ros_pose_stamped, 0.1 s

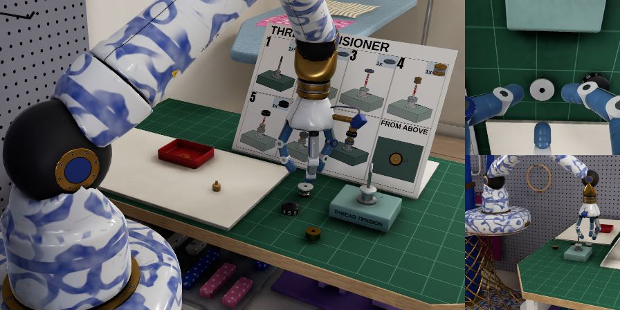R 599 -83 59, 0 0 -100, -88 47 0, 43, tips 0 -29 146, 26 15 147, -25 15 146. Base. Camera -349 -438 551, 80 43 -42, 49 -87 2
pose: {position: {x: 0.5990, y: -0.0827, z: 0.0593}, orientation: {x: 0.513, y: -0.859, z: 0.002, w: 0.001}}
gripper: {position: 0.0429}
thumb: {thumb_x: 0.0000, thumb_y: -0.0294, thumb_z: 0.1464}
index: {index_x: 0.0257, index_y: 0.0147, index_z: 0.1466}
middle: {middle_x: -0.0254, middle_y: 0.0147, middle_z: 0.1464}
base: {forward: 0.0000, left: 0.0000, turn_left: 0.000}

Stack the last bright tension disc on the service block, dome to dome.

pose: {position: {x: 0.5995, y: -0.0840, z: 0.0486}, orientation: {x: 0.512, y: -0.859, z: 0.002, w: 0.001}}
gripper: {position: 0.0430}
thumb: {thumb_x: 0.0000, thumb_y: -0.0288, thumb_z: 0.1463}
index: {index_x: 0.0250, index_y: 0.0145, index_z: 0.1466}
middle: {middle_x: -0.0258, middle_y: 0.0153, middle_z: 0.1464}
base: {forward: 0.0000, left: 0.0001, turn_left: 0.000}
